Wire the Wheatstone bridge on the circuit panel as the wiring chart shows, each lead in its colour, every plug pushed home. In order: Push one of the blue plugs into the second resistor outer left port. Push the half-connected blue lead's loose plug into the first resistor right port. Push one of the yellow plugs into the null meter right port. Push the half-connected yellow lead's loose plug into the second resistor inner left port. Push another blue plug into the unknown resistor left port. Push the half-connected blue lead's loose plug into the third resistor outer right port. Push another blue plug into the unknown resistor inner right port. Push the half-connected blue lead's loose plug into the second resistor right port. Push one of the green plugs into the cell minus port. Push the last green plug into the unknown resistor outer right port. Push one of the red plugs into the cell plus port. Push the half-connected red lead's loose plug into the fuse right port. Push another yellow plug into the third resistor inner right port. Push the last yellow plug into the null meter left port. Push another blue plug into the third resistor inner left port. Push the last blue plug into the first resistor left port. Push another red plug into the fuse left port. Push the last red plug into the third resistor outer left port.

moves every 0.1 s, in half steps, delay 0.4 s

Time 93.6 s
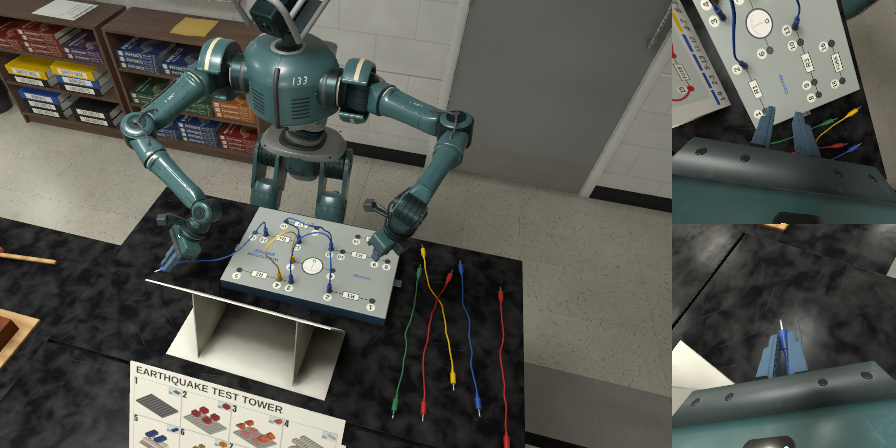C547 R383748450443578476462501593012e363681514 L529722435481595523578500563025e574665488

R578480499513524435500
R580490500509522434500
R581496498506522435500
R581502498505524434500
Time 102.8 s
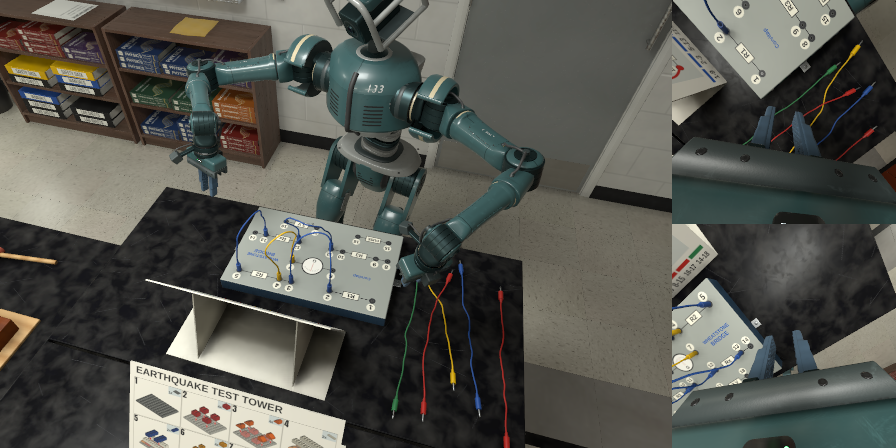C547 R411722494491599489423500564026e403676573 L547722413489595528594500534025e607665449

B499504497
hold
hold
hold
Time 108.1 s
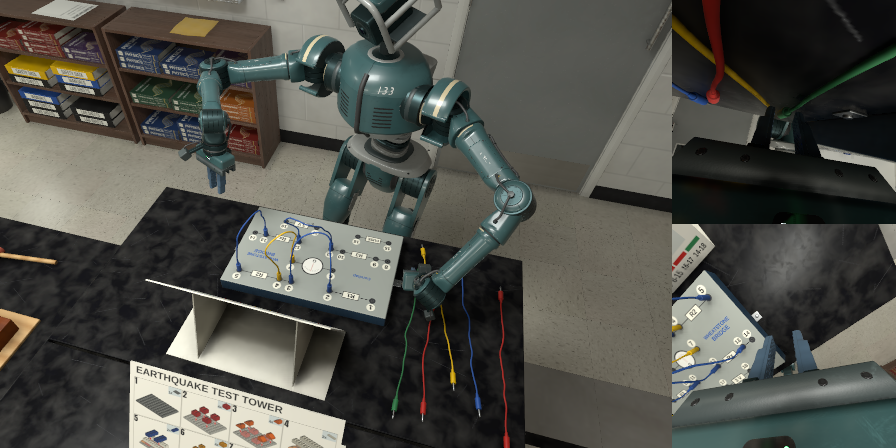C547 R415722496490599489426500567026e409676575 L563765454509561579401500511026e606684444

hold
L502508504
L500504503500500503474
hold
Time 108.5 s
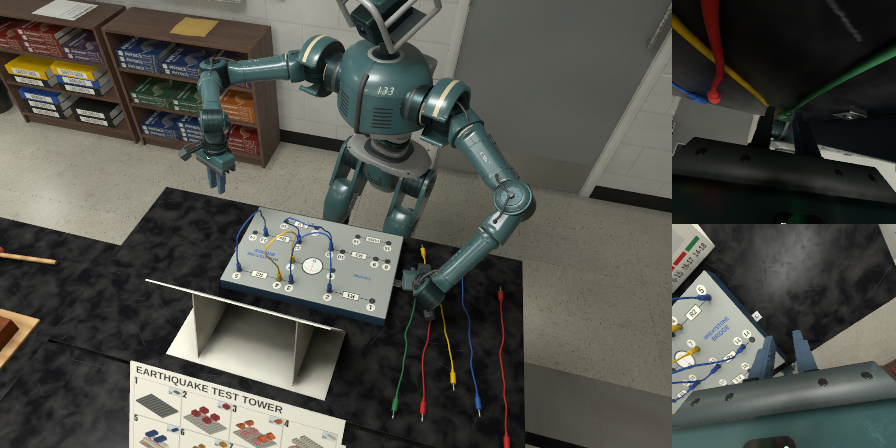C547 R415722496490599489426500567026e409676575 L563765454509561578401501511026e606684444

hold
hold
hold
hold
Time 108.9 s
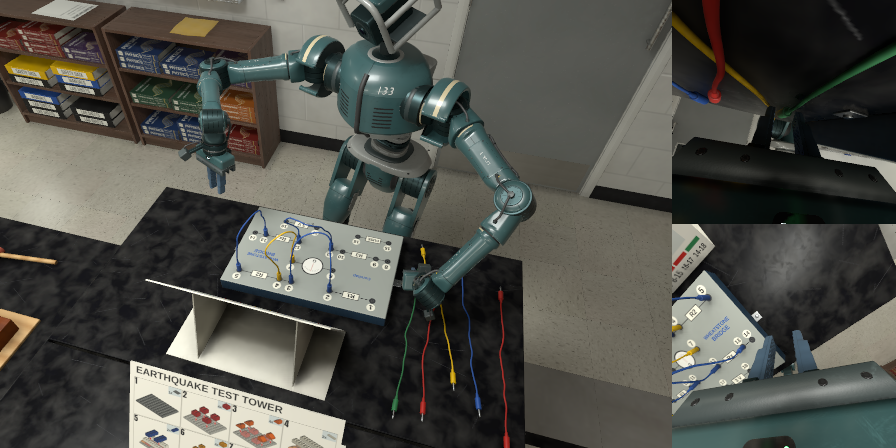C547 R415722496490599489426500567026e409676575 L563765454510561579401501511022e606684444

hold
hold
hold
L497472500
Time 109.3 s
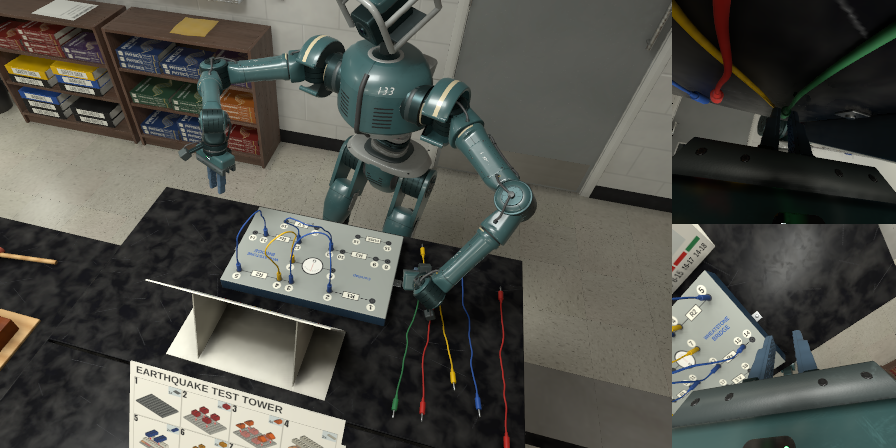C547 R415722496490599489426500567026e409676575 L564765454510561579401501511012e606684444

L497436500
L497400500
L495380504498500499500
L484372508492502501500
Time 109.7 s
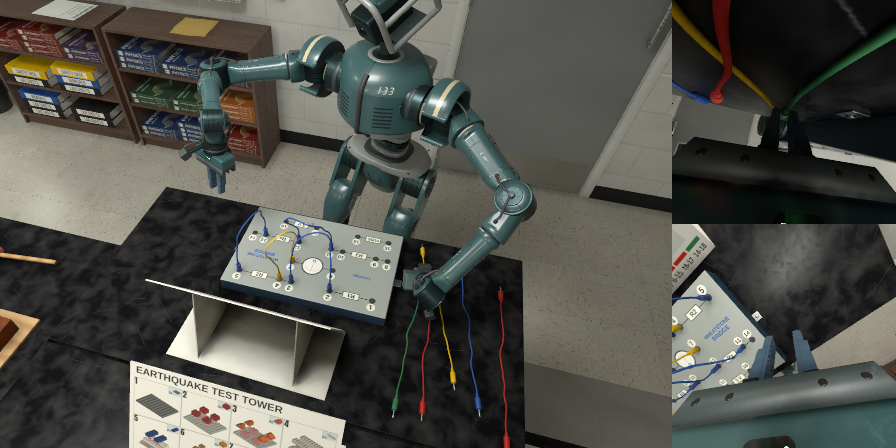C547 R415722496490599489426500567026e409676575 L564764454510561579401501511012e607683444

Re500502500 L474372515483506502500e529454514
L455388534470512503500
L438408556461514506500
L429438579457516508500
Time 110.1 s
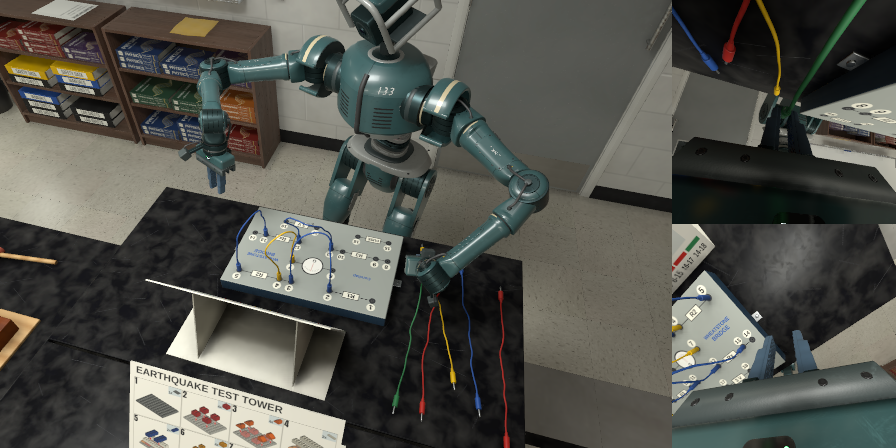C547 R415722496490599489426500567026e409676575 L562743455509563577401500511011e616675448

L427462595456516509500
L424480603456514512500e432458471
L421488603456514515500e399446468
L414496595458516516500e360438470
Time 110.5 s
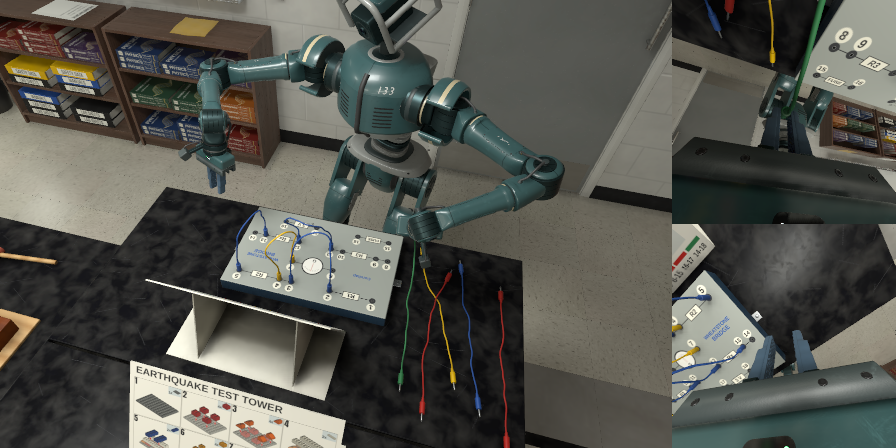C547 R415722496490599489426500567026e409677575 L552721463512580559402500520011e616666448

L404498586458516516500
L390502570457516518500
L380502550458516519500
L374504528459516522500e337452548
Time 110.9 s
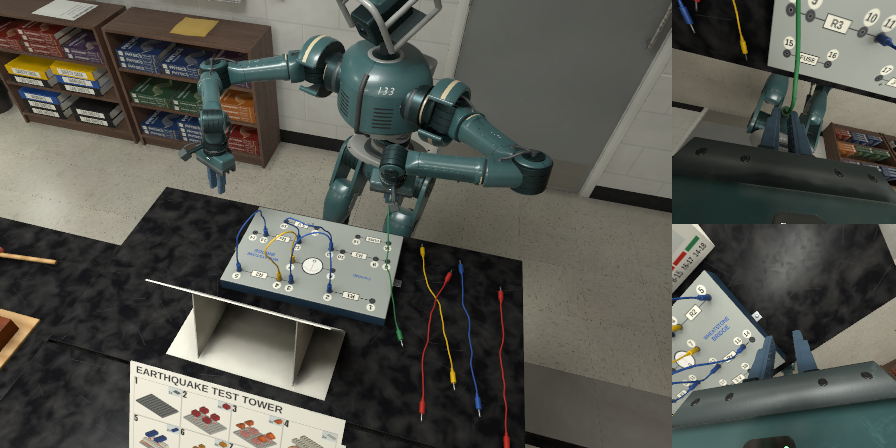C547 R415722496490599489426500567026e409677575 L536717484510596528405501530011e595656441

L370508510459516522500e360460560
L370518498458516523500
L370528493459516525500
L378544494461516526500
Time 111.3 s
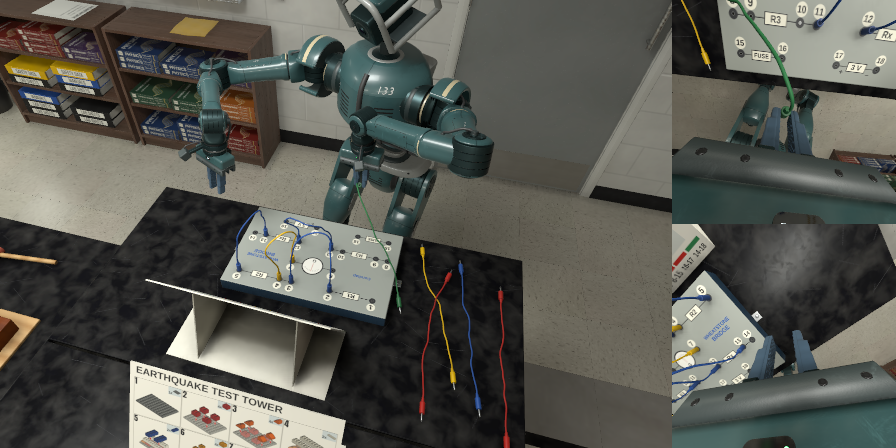C547 R415722496490599489426500567026e409677575 L512717497499600496409501541011e557644446

L387562498461516526500
L405578504466514522500
L424584508474512518500
L447580508486508512500e448576529
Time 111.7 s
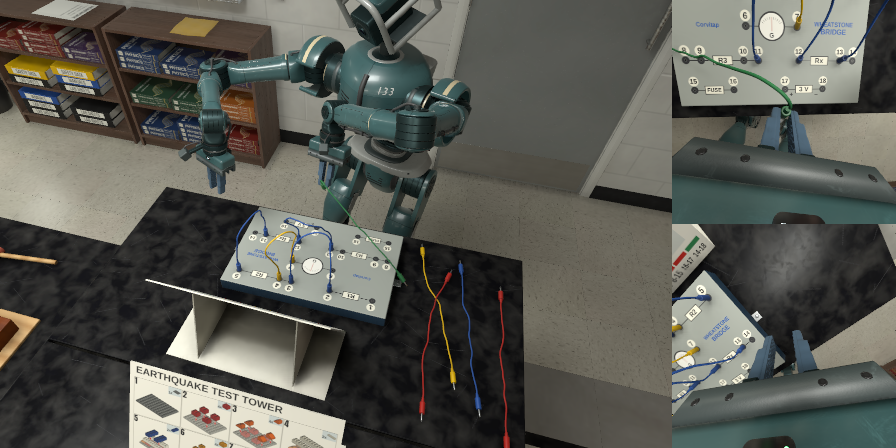C547 R415722496490599489426500567026e409677575 L486721497481593468414500551011e533642460

L468568506495504506500e473586502
L486554502e490580490
L493540502e497566490
L497522500e502540491
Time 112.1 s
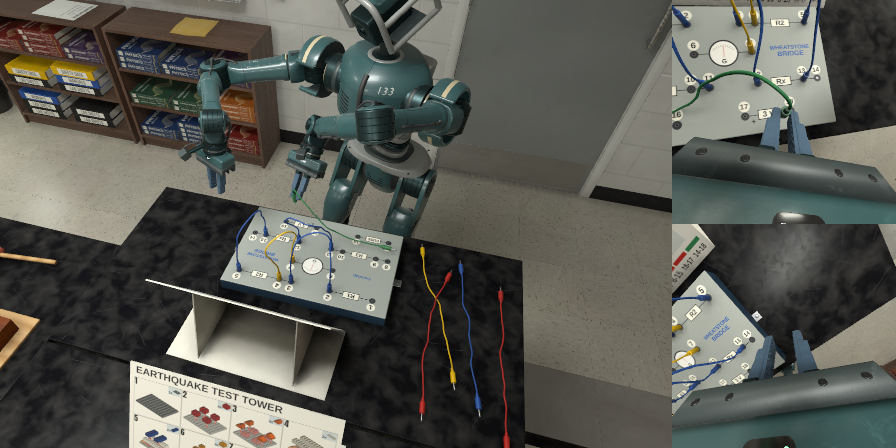C547 R415722496490599489426500567026e409677575 L468737498465580451419501559011e517653471

L498508499499500502500e502516494
hold
hold
hold
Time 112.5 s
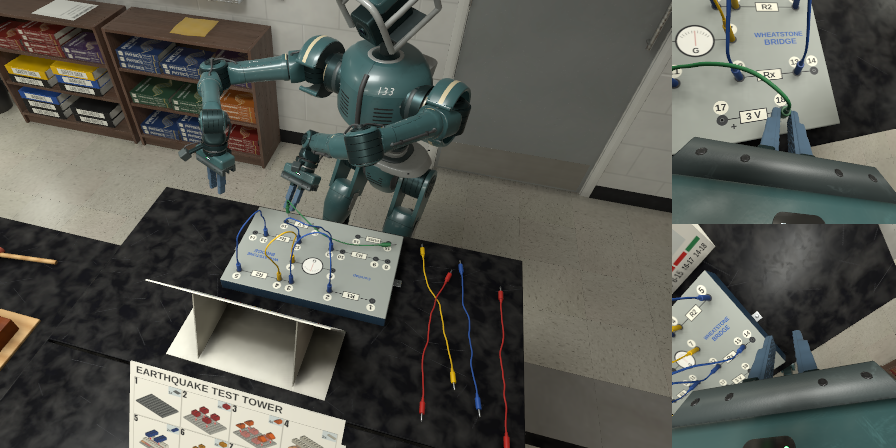C547 R415722496490599489426500567026e409677575 L465747498464579451419500559011e516666469

hold
L493504492
L488508486
L490508487
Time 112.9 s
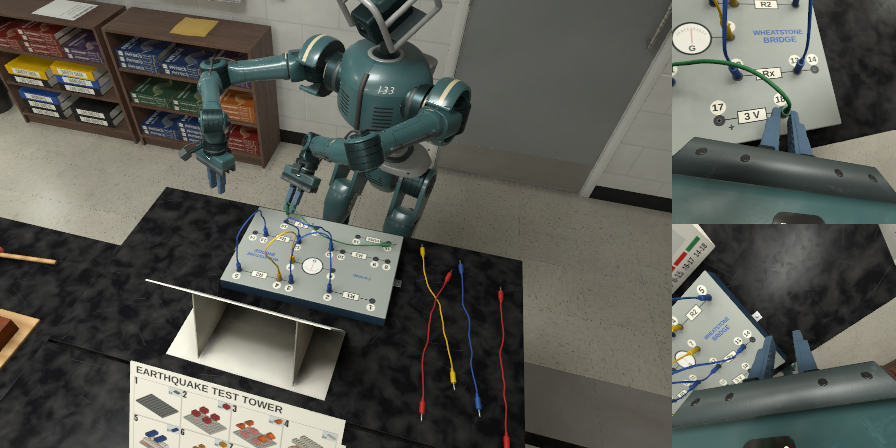C547 R415722496490599489426500567026e409676575 L465748498463579451419500559011e516667469

L496504495
L500504500
L500508500
L500510500
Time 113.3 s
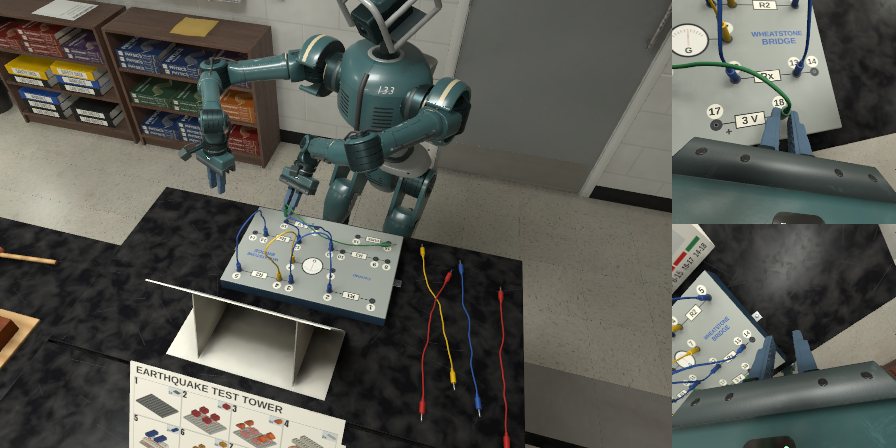C547 R415722496490599489426500567026e409676575 L463749496464579451419500559011e517667469

L500510500
hold
hold
hold
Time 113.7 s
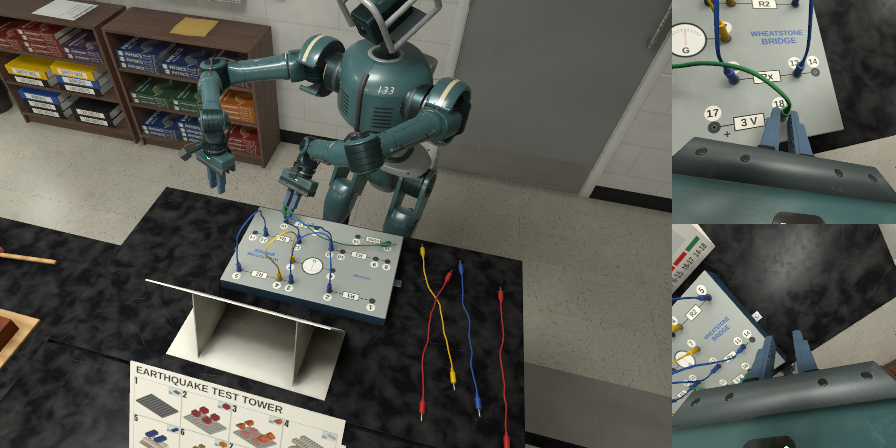C547 R415722496490599489426500567026e409676575 L463750496463579450419500559012e516668469

L500512500e500516500
L500522500e501526496
L497526500e505532494
L497522500e506528492
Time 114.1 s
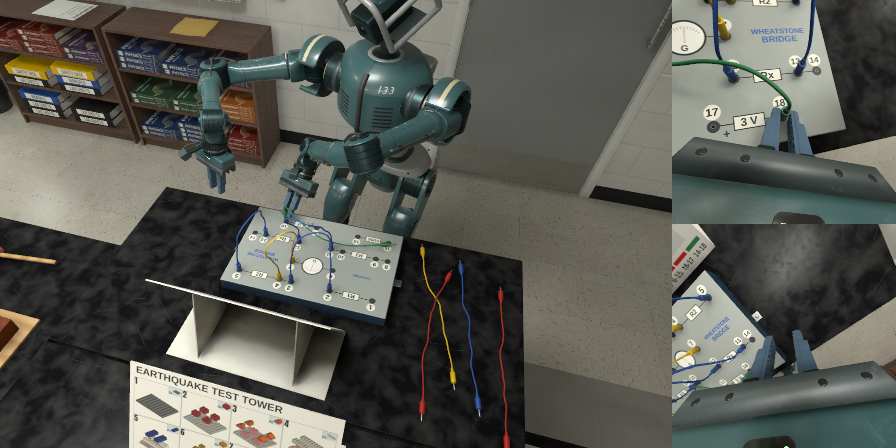C547 R415722496490599489426500567026e409676575 L463751496464579450419500559011e516669469

L500524500e505526496
L500522500
hold
hold
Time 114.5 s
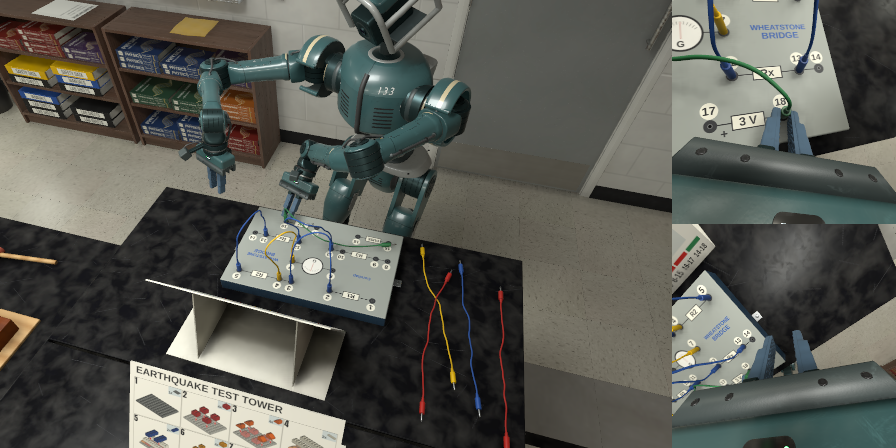C547 R415722496490599489426500567026e409677575 L463754496463578450419500559012e517674468

hold
hold
L500508500
L500500500
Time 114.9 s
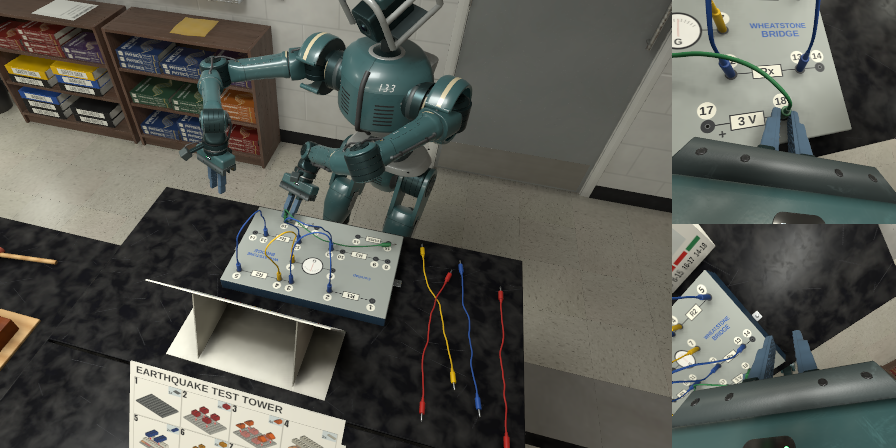C547 R415722496490599489426500567026e409676575 L463755496463577449419500559012e517675468

L500498500
hold
hold
hold
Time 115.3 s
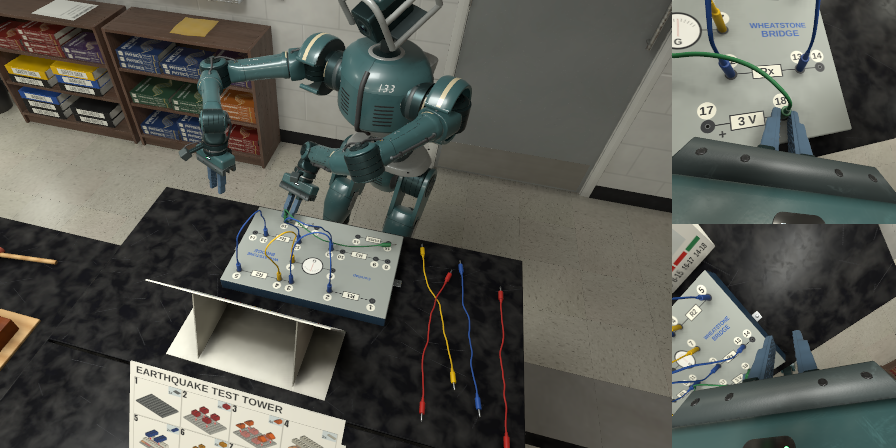C547 R415722496490599489426500567026e409676575 L463755496463578450419500559012e517674468

L499498502500500500510
hold
hold
hold
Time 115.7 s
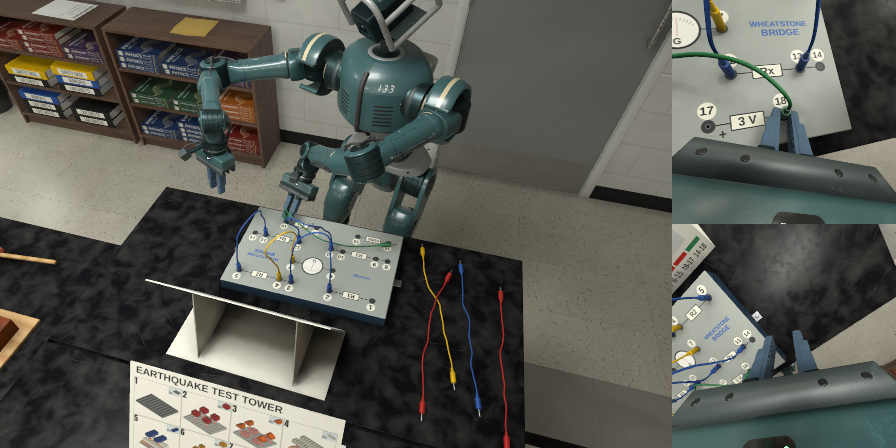C547 R415722496490599489426500567026e409676575 L463755496464579451419500559012e517674468

L502496501
L510472513
L519444524
L524412525
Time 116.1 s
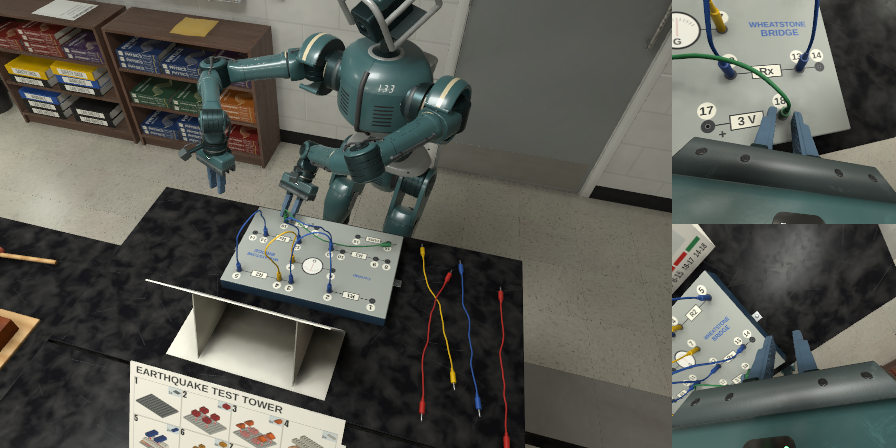C547 R415722496490599489426500567026e409676575 L463754496464579450419500559022e517674468

L522390517501498498500
L522380497504486495500
R503496500 L528382476508474493504
R512472497500498500500 L548404459516460492500
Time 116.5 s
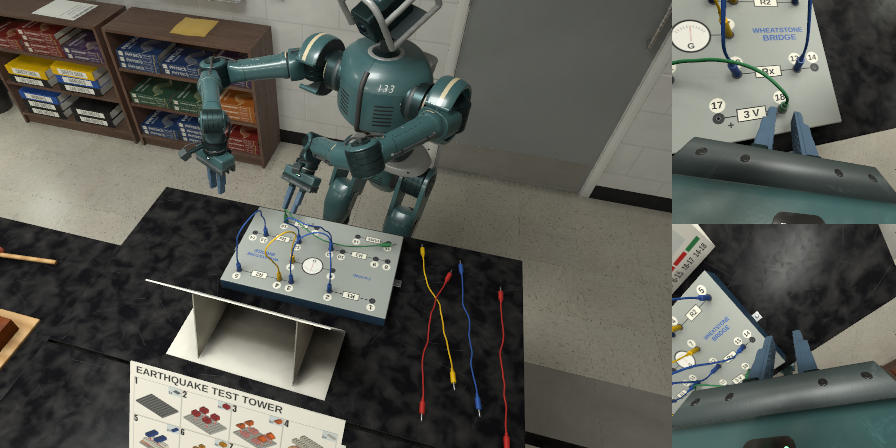C547 R415722496490599489426500567026e409676575 L466743500463579451420500559022e517668467

R529444492499492502500 L571430448522448491500e560462453
R555426486496474502500 L588446446524442491500e570458453
R575424483495458504500 L595450449524440491500e582450454
R586434482491446506500 L597454450525440494500e595454453
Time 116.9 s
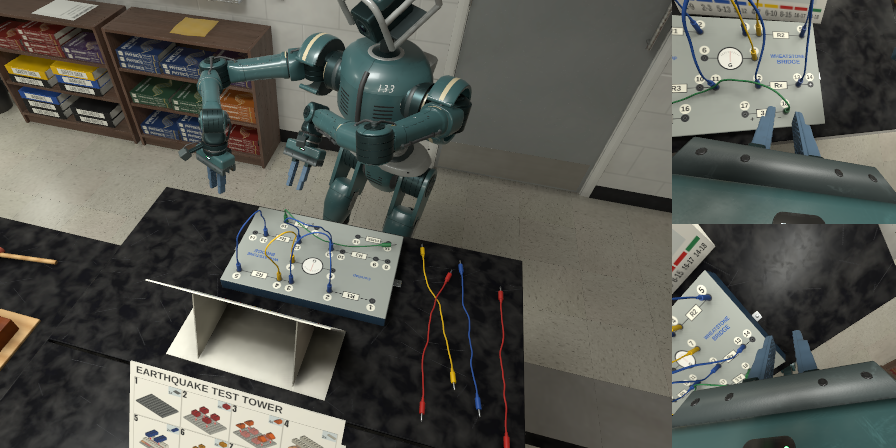C547 R416720496491599489425500566026e409675575 L473720497474583451411499545026e524656462

R594446478489438504500 L594454448526440499500e609470451
R600458477490434503500 L588452439526440502500
R604466475489434502500 L578452429526440502500
R605476476488436499500 L561452415525442506500
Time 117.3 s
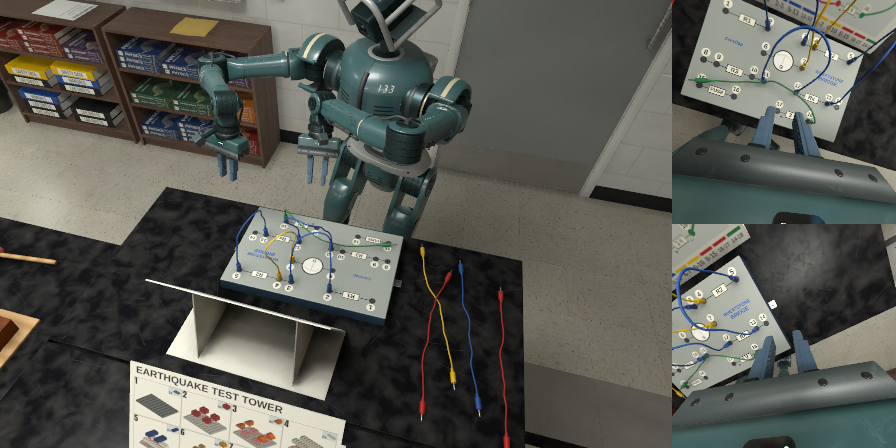C547 R430705493491598482410500544026e410670570 L492709486497592461400500506026e541646452

R605482476488436499500 L543452405524442508500
R607488477490436497500 L528452399522442511500
R608490476488436496500 L514454394520442513500
R608494476489436494500 L506454392518442516500
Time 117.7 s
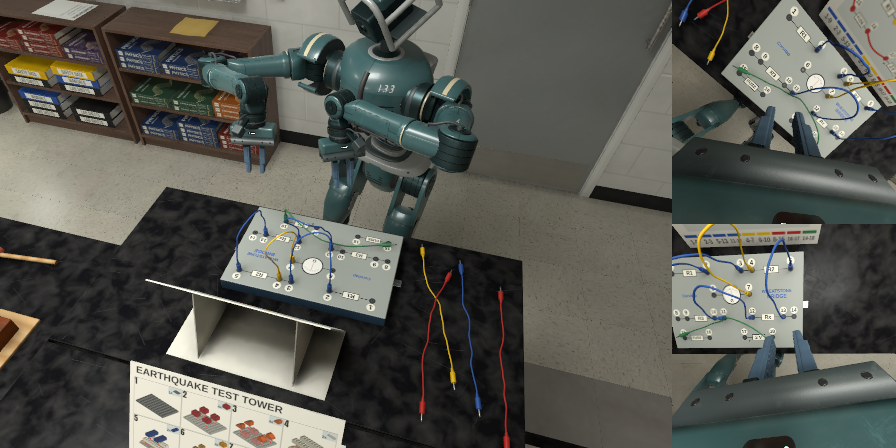C547 R451697488500596472400500498026e412667562 L508699472507598480407499464026e567646443

R606496474490436493500 L501456391517442518500
R608498476492436491500 L501456391516444519500e535500503
R607500477492436491500 L503456392511448518500
R608504476492434491500 L512456400506462515500
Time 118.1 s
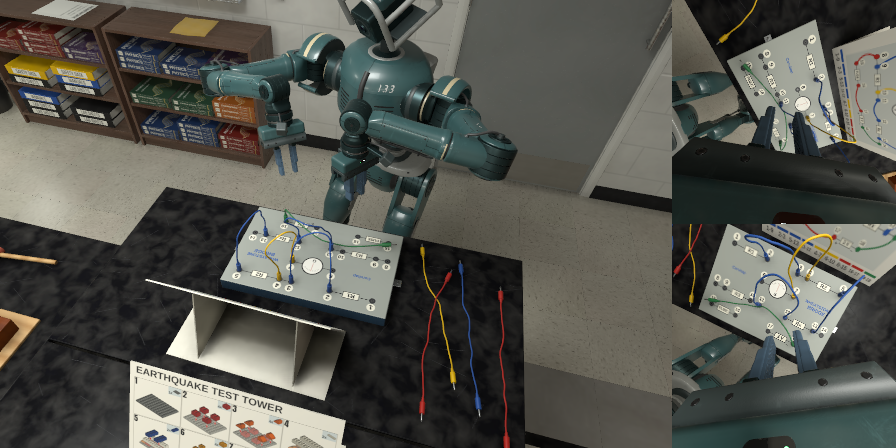C547 R474695482516593468412500453026e416669550 L513689450502600498430500429026e584649441

R608506476493434490500 L519462417503478510500
R608508476494436488500 L514478451499490504500
R604516478496436489500 L503492482
R596536479497436488500 L498500499
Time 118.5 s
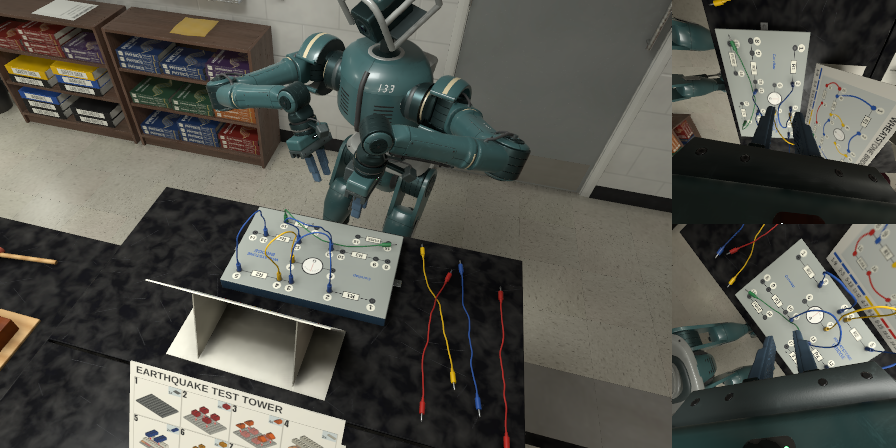C547 R496695477535590476443500418026e424672536 L514680428488599506459501409026e589649442

R586560482498440489500
R561592485499456492500
R538618493499472494500
R520632497
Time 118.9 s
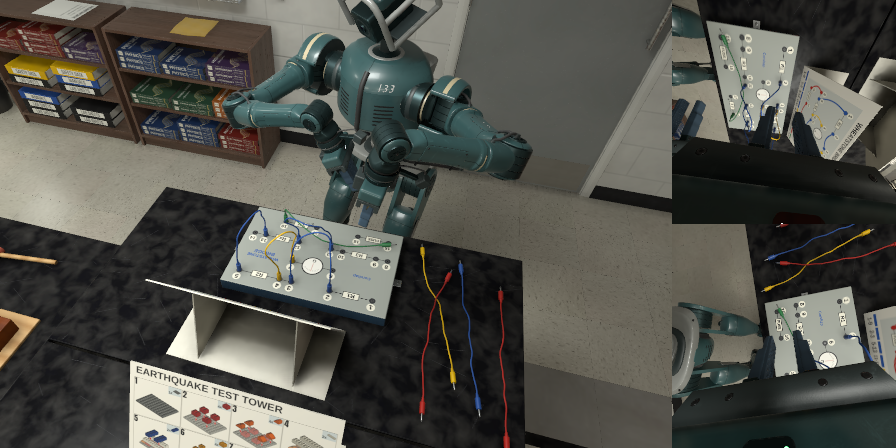C547 R518699472550586494487500401026e439678522 L516677422486599505464500407026e589648442

R513632500498496499500
R513616500
R512596501
R507554500
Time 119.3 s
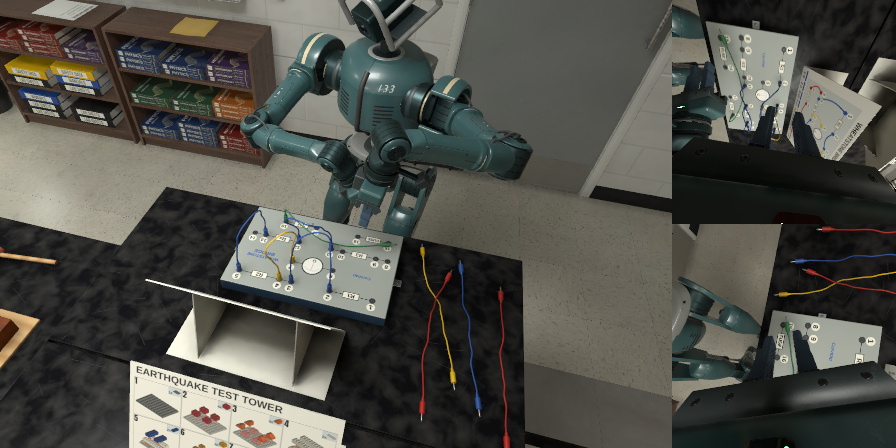C547 R528722470554584506510501401026e448691519 L516677422486599505464500407026e589648442

hold
R500500500
hold
R502504501500502500500 Le499510502
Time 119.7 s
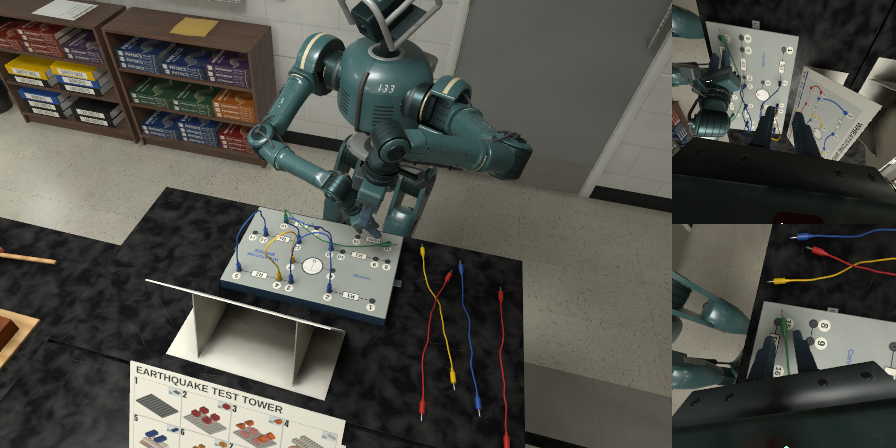C547 R530742470554584506511500401026e450700522 L516677422486599505463500407026e589648442

R515524504500506493500
R531546505501510486500
R535552506500510483500
R528546506501508486500
R518536503502506491500
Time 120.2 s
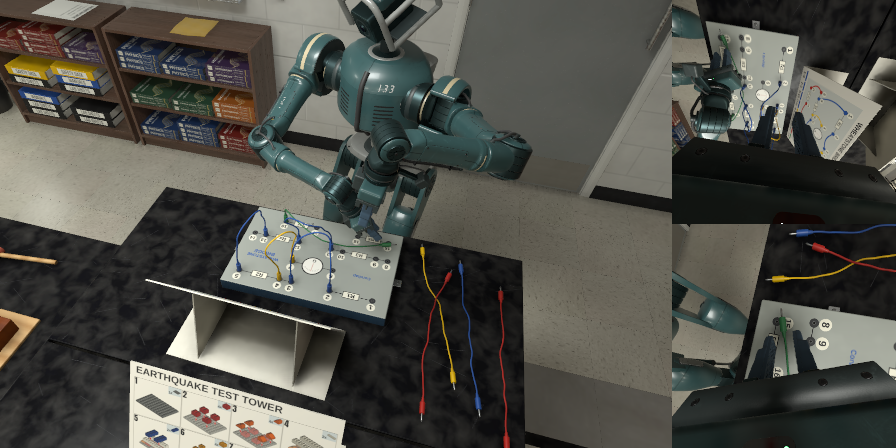C547 R531743470555584505510500400026e450703522 L516677422486599505463500407026e589650442

R512528501
R507514500
hold
hold
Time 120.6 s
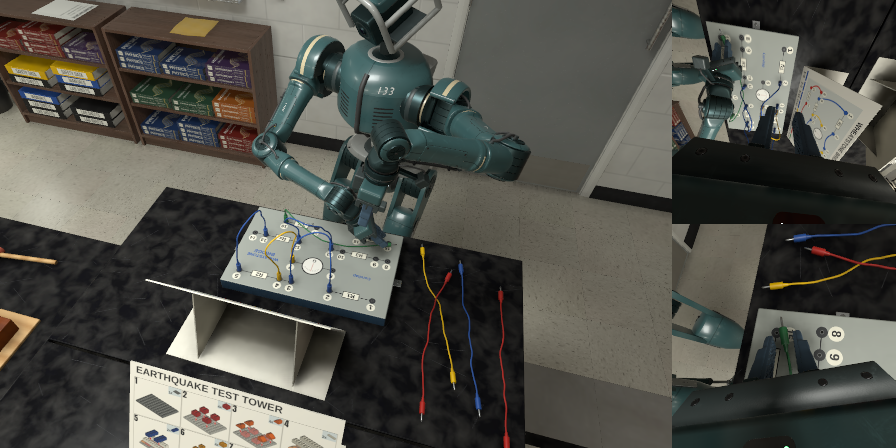C547 R537753471564577502503500400026e452711526 L516677422486599505463500407026e589649442

R500502500498500499474
hold
R500502500500500500500
hold
hold
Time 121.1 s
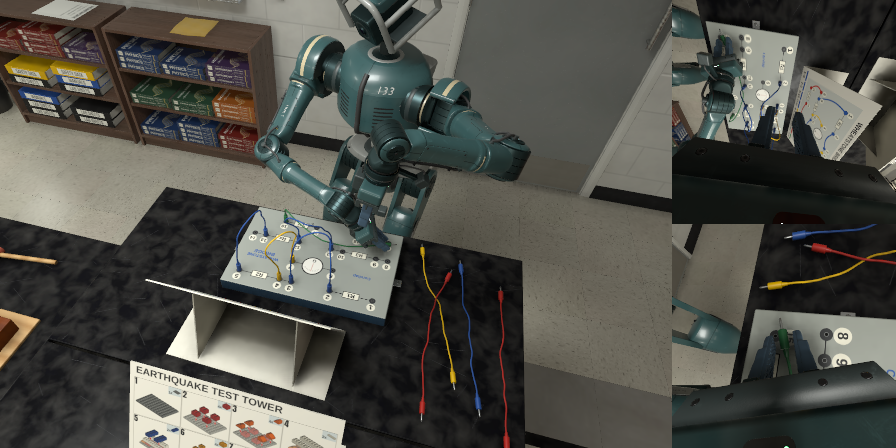C547 R538755471564577502503500400026e453712526 L516677422486599505463500407026e589649442

hold
hold
hold
R500470500
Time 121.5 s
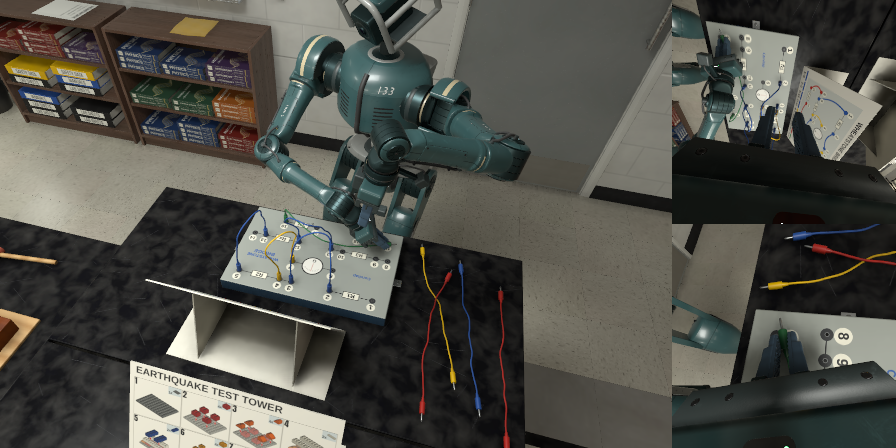C547 R538755472564576502503500400012e453712526 L516677422486599505463500407026e589649442

R500436500
R498402499
R497386500
R493372502502502501500
R489370504500508503500
R482378504500524510500
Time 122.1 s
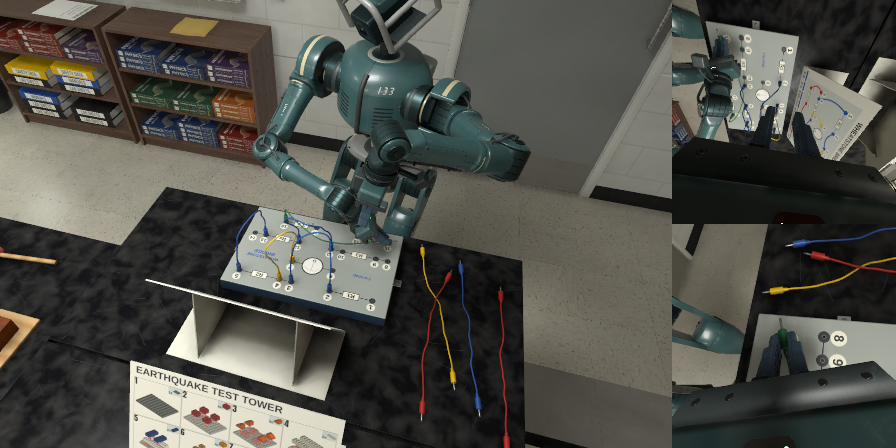C547 R538747471564577501502500400012e451707524 L516677422486599505463500407026e589649442

R475392506502542517500
R464412508506556522500
R454432511509562524500
R443450513511566526500
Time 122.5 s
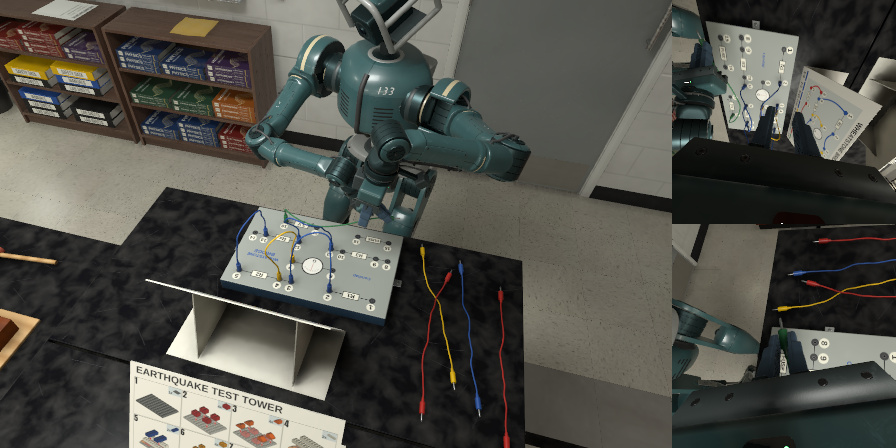C547 R536720472563578498498500400012e446693520 L516677422486599505463500407026e589649442

R436462515512566524500
R428472516516566522500
R425480517520566520500
R425486517522566517500
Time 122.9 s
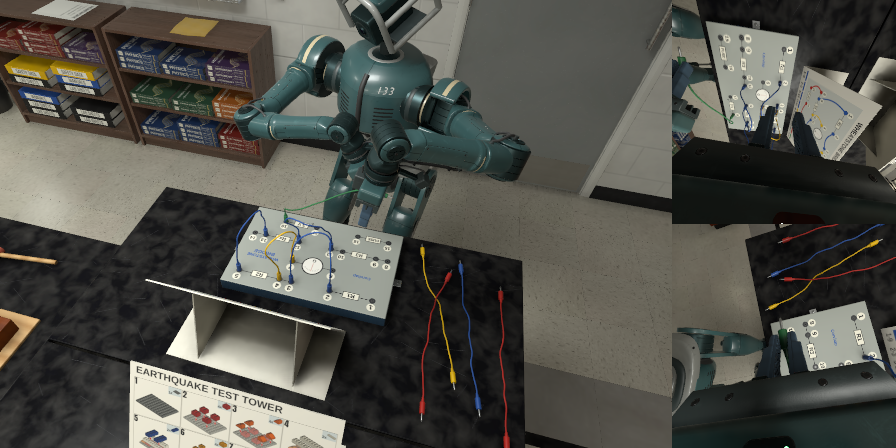C547 R528703474544587480458500409012e441675520 L516677422486599505463500407026e589649442

R424490518524566515500
R424492518525566514500
R423494520527566510500
R426496519528566506500e481466526
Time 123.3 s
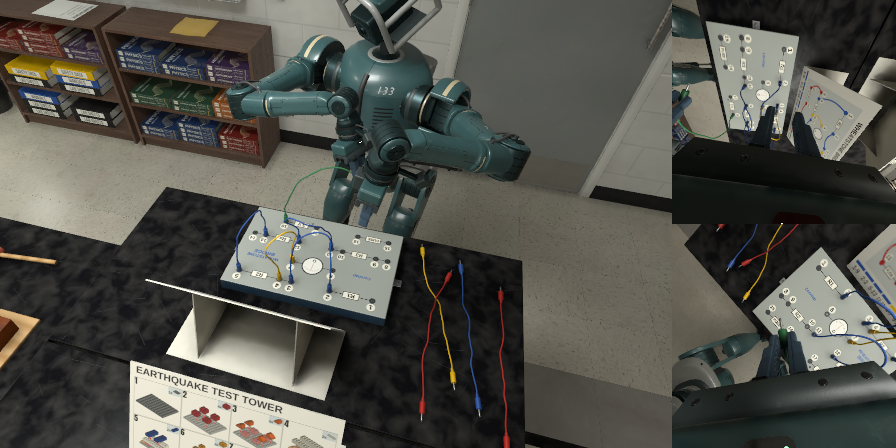C547 R513697478519595476421500439012e438663523 L516677422486599505463500407026e589649442

R422496517528566503500e475472531
R424496518527564500500e474472535
R424500518527564498500e471476538
R424500518525566494500e469484542
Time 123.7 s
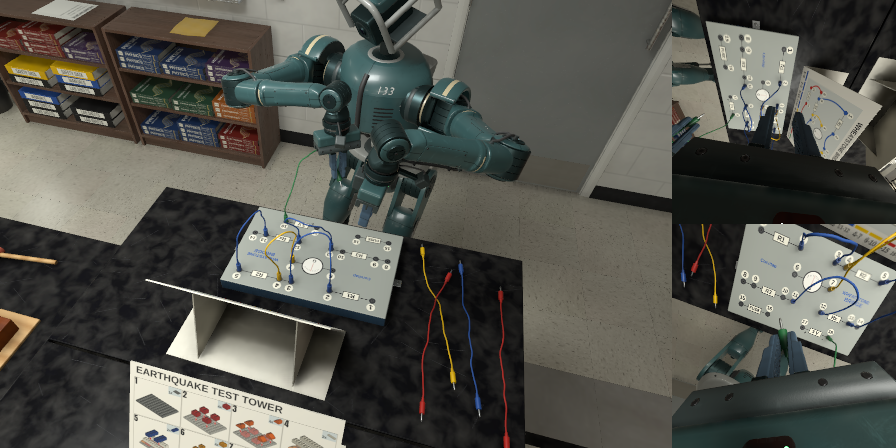C547 R497695482502599489402500483012e434657528 L516677422486599505463500407026e589649442

R424500518524566491500e465506541
R423502520524566488500e462516544
R423504520524564485500
R423504520520564483500
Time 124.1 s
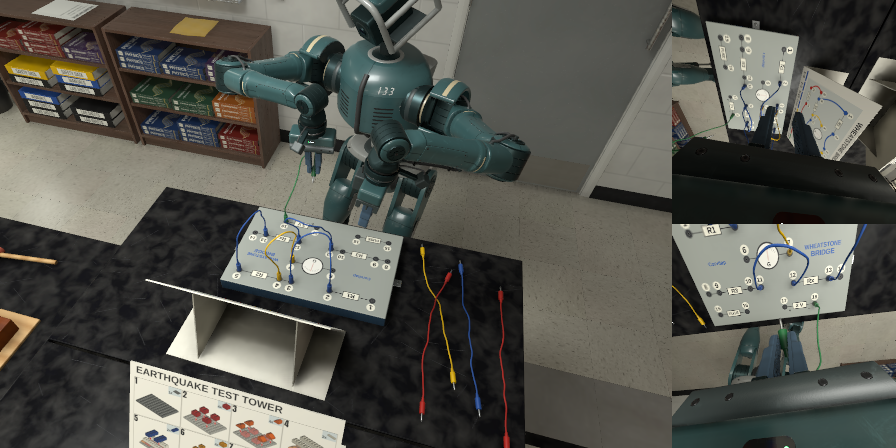C547 R481695486503600508405500530012e428652536 L516677422486599505463500407026e589649442

R424506518517564480500
R424508518514566478500
R424510518512566477500
R425512517509564474500
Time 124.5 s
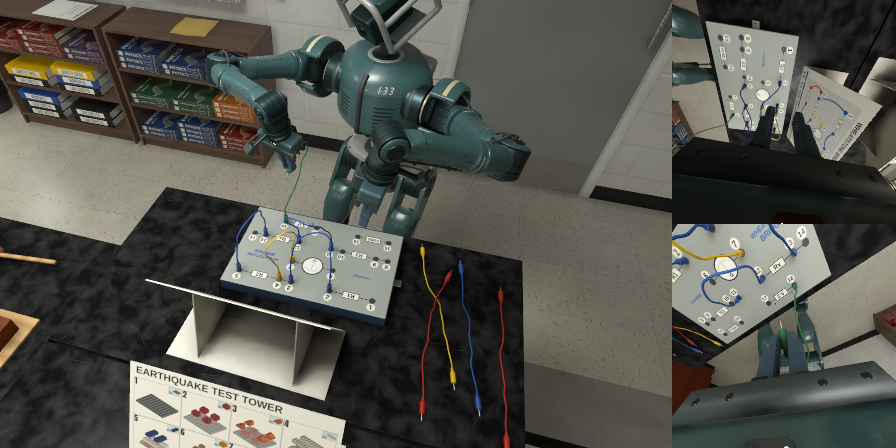C547 R465695490520596520429500571012e420656546 L516677422486599505463500407026e589649442

R425516517505564474500
R427520518502566474500
R427524518500566473500
R432534514496564472500
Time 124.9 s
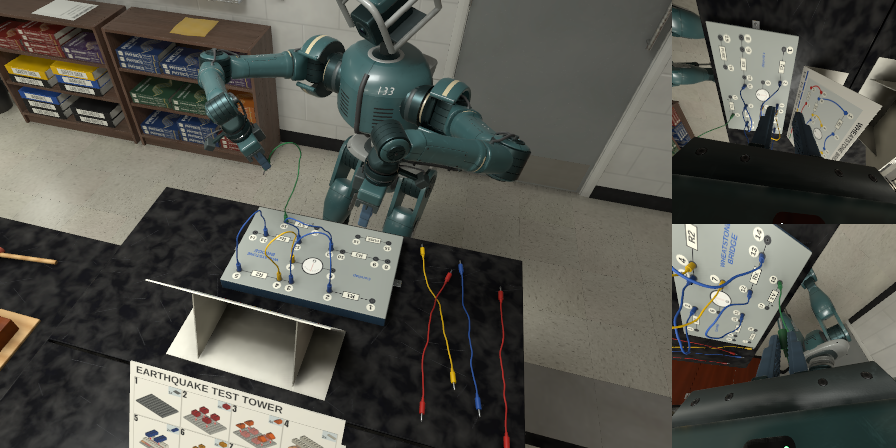C547 R449697494544589514470500595012e413662561 L516677422486599505463500407026e589649442

R439546512492564474500
R456570502490560477500
R478592489490554480500
R512606471494536488500
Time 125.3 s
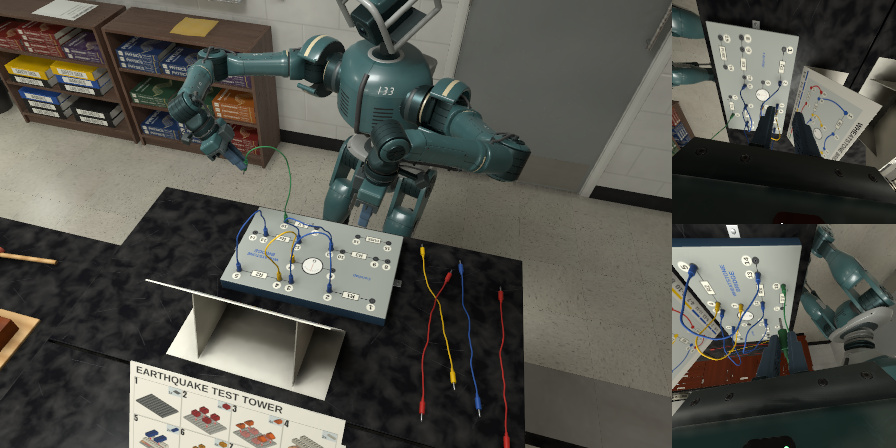C547 R434701497562578489518500598012e409670579 L516677422486599505463500407026e589649442

R540608460496518495500
R553598455
R551588461
R540572470
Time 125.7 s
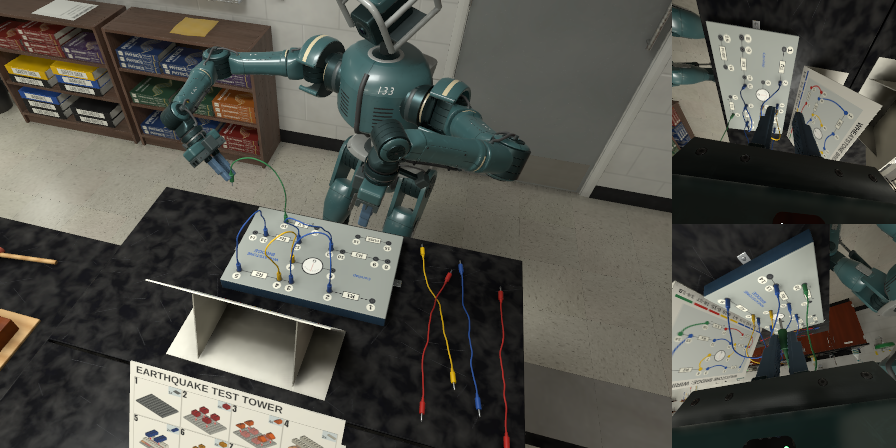C547 R426717497562566458556500583012e409678592 L516677422486599505463500407026e589649442

R527558480
R516546489
R508536496500500500500
R503520500
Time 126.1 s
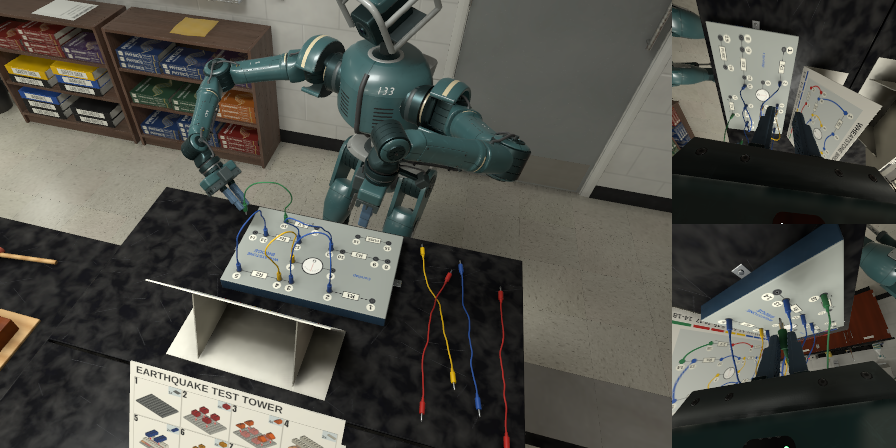C547 R436737488562565455559500581012e410686584 L516677422486599505463500407026e589649442

hold
hold
hold
hold
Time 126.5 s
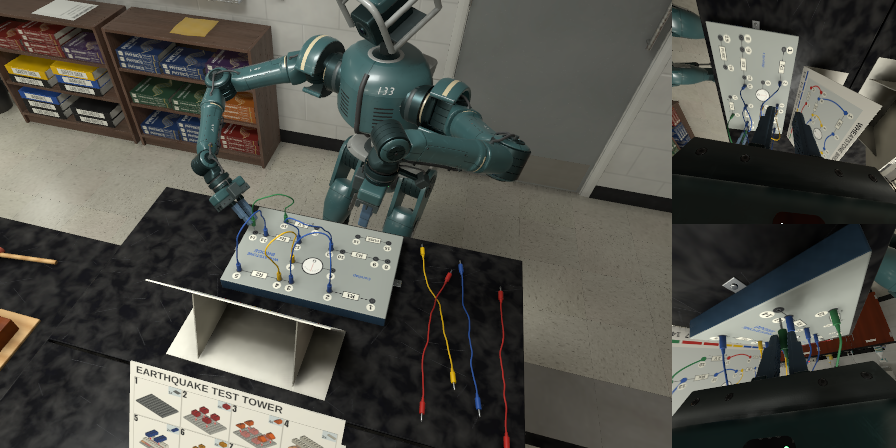C547 R439746486561565455559500581012e411690582 L516677422486599505463500407026e589649442

R500502497
R501506496
R502510497
R503510500
R500510500
R500510500
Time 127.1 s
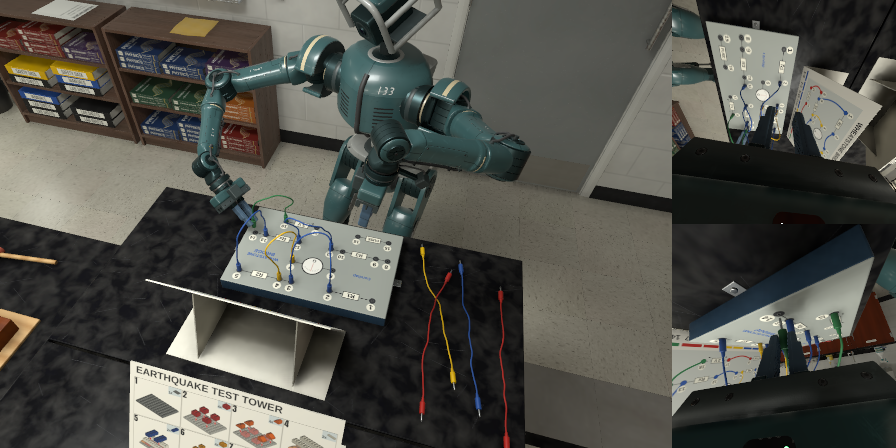C547 R439747486561565455559500581012e411690581 L516677422486599505463500407026e589649442

hold
hold
hold
R501504498
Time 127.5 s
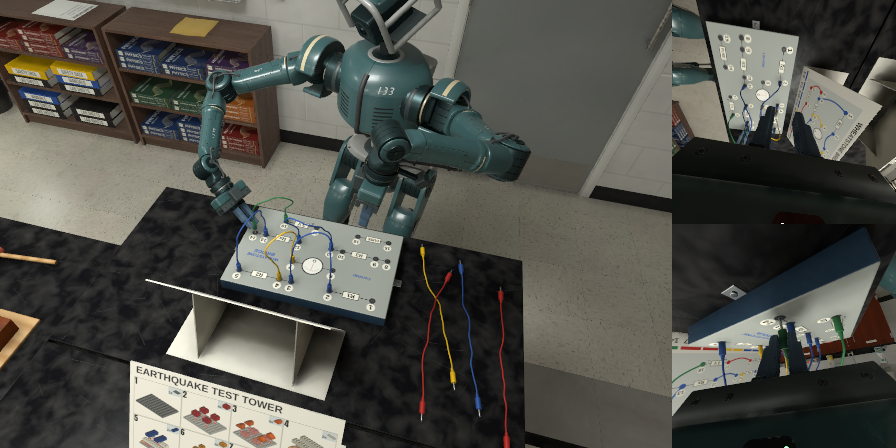C547 R440749485562564455559500581012e411691581 L516677422486599505463500407026e589649442

R501508498
hold
hold
hold
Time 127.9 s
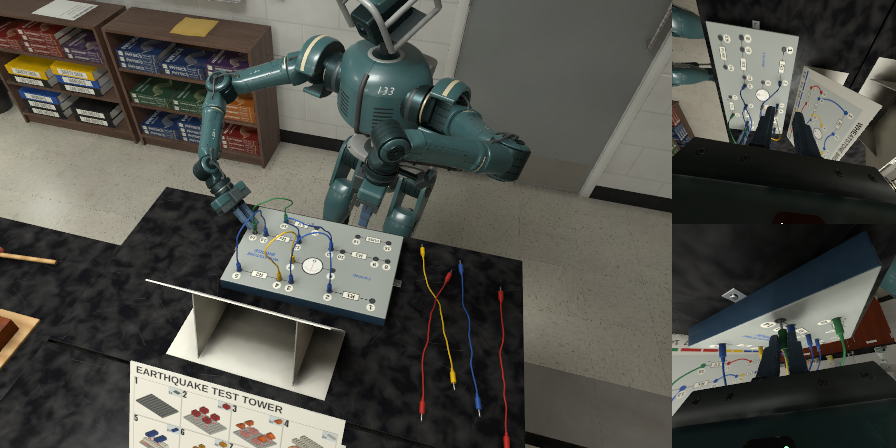C547 R440749486561565455559500581012e411691581 L516677422486599505463500407026e589649442

R501512498
R501520498
R501524498
R501524498
